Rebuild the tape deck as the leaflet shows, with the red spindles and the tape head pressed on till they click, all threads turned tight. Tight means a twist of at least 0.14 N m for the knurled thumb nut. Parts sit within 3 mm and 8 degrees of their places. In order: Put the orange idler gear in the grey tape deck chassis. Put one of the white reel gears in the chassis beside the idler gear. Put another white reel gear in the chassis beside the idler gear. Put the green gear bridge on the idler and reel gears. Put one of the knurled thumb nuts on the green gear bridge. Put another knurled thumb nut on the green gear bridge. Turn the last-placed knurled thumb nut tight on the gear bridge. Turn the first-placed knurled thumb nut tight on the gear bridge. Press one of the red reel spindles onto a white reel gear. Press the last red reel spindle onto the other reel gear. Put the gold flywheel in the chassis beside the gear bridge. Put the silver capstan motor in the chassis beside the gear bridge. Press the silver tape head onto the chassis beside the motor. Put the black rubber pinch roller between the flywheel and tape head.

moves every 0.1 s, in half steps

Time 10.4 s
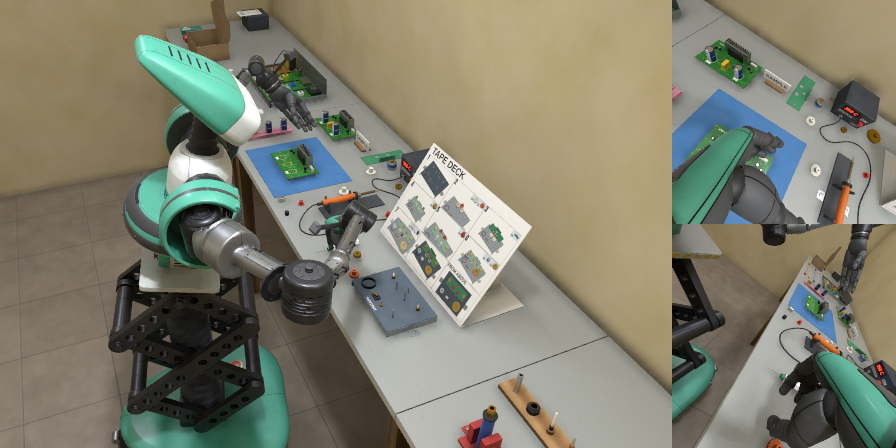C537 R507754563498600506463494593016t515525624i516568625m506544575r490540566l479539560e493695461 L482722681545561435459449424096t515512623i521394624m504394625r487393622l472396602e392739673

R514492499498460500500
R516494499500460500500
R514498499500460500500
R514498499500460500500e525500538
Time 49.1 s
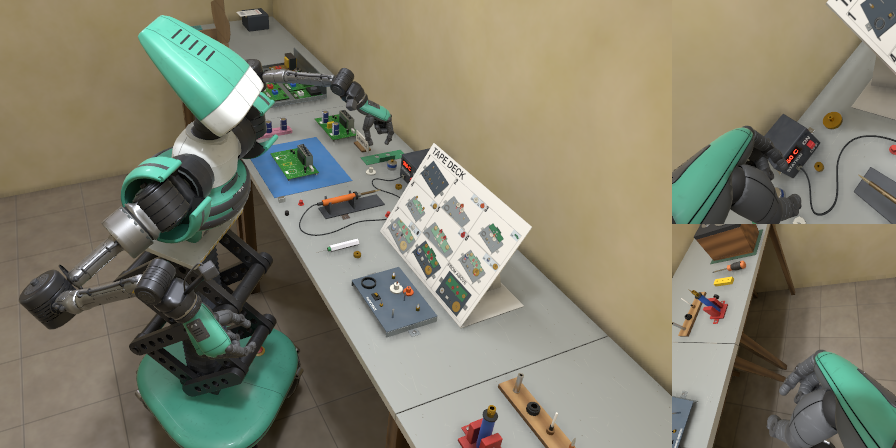C537 R464723459554561558529551419015t515526624i515568625m507544574r490541566l478539559e361722483 L540731669506600500400506496019t514478625i515429625m507457574r490460566l478461560e440698709

L487554600e433506492
L490564591e451506490
L492576571e465504493
L492584549502498498500e477504494
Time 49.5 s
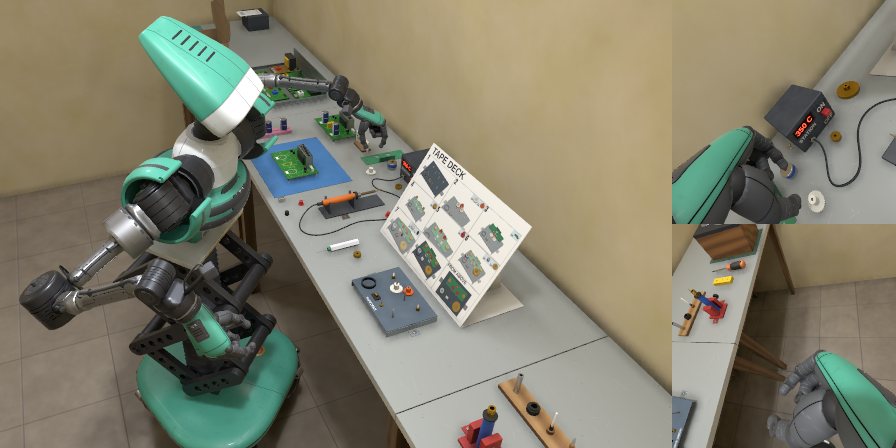C537 R464723460554561558529551419015t515526624i515568625m507544574r490541566l478539559e361723482 L538746688506600500400506496019t514478625i515429625m507457574r490460566l478461560e429700707

L496572524e490504497
L495558510
L498530502
L500510500
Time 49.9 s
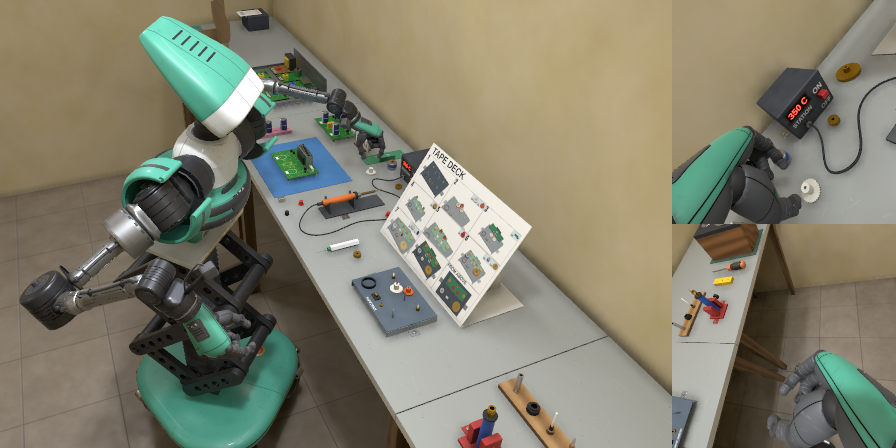C537 R464723459554561558529551419015t515526624i515568625m507544574r490541566l478539559e361723482 L538756691507600500400507495019t514478625i515429625m507457574r490460566l478461560e428700707

hold
hold
hold
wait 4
L500518498
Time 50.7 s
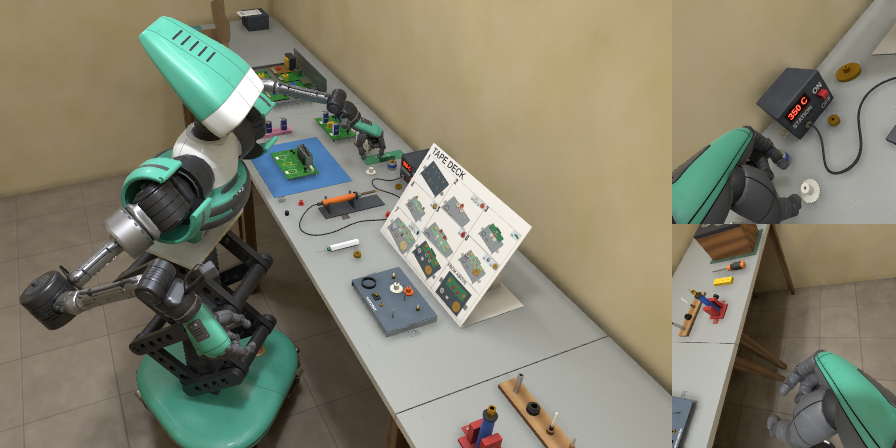C537 R464723459554561558529551419015t515526624i515568625m507544574r490541566l478539559e361723482 L538756691507600501400507495019t514478625i515429625m507457574r490460566l478461560e428700707

L500538496
L500550496
L498548498
L498538498
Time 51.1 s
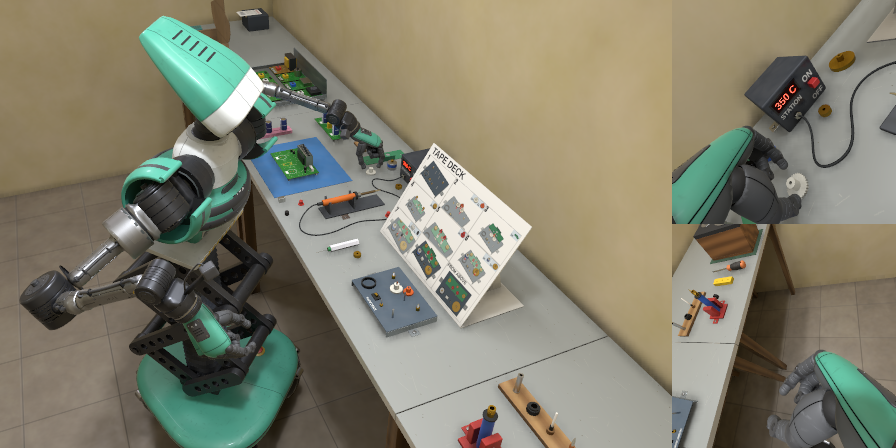C537 R464723459554561558529551419015t515526624i515568625m507544574r490541566l478539559e361723482 L538765690507600501400507494019t514478625i515429625m507457574r490460566l478461560e429700707

L498528500
L500518500e504506502
L500512500e502510500
Lt501500500
